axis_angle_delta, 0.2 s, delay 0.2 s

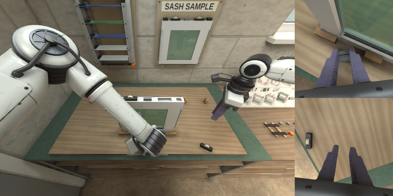R 440 -329 150, 1 0 -100, 86 -51 1, 25. L 380 57 53, 44 29 -85, 55 -84 0, 23. Base. Head 0 46. Camera 151 0 569, 70 0 -72, -1 -100 0

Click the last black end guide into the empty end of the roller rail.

right position: 0.0 0.0 0.0
left position: 0.0 -0.1 8.0; gripper: 0.0
base: 0.0 0.0 0.0
